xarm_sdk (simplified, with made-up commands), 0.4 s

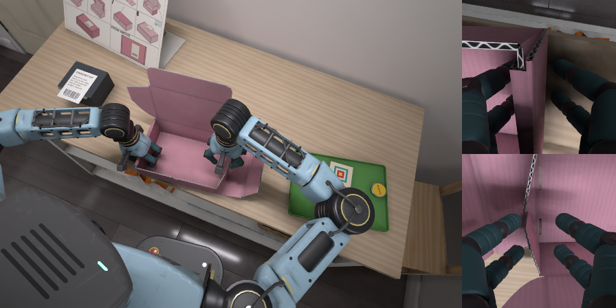R 420 -126 107, 0 2 -100, 2 100 2, 32, tips 19 -24 131, 19 24 131, -19 24 131, -19 -24 131. L 394 115 20, -1 -14 -99, 2 99 -14, 26, tips 19 21 131, 19 -21 131, -19 -21 131, -19 21 132. Base. Camera 123 -167 862, 38 3 -92, 22 -97 6
right.set_servo_cartesian([420.3, -125.6, 106.5, 178.9, -0.2, 179.0])
right.set_gripper_position(240)
right.move_thumb(18.6, -24.1, 131.3)
right.move_index(18.6, 23.6, 131.0)
right.move_middle(-18.6, 23.7, 130.9)
right.move_ring(-18.6, -24.0, 130.7)
left.set_servo_cartesian([393.8, 115.3, 20.0, -171.9, -0.2, 178.7])
left.set_gripper_position(195)
left.move_thumb(18.6, 20.8, 131.2)
left.move_index(18.6, -21.0, 131.2)
left.move_middle(-18.6, -21.0, 131.0)
left.move_ring(-18.6, 20.9, 131.6)
base.move(0.0, 0.0, 0.0)

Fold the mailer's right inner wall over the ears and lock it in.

right.set_servo_cartesian([419.1, -134.7, 104.8, 180.2, -0.4, 178.9])
right.set_gripper_position(241)
right.move_index(18.6, 23.1, 131.0)
right.move_middle(-18.6, 24.5, 130.8)
right.move_ring(-18.6, -24.5, 130.5)
left.set_servo_cartesian([393.4, 115.7, 19.4, -171.9, -0.2, 178.7])
left.set_gripper_position(197)
left.move_thumb(18.6, 20.9, 131.2)
left.move_index(18.6, -20.3, 131.2)
left.move_middle(-18.6, -20.3, 131.0)
left.move_ring(-18.6, 21.0, 131.5)
base.move(-0.2, 0.0, 0.0)
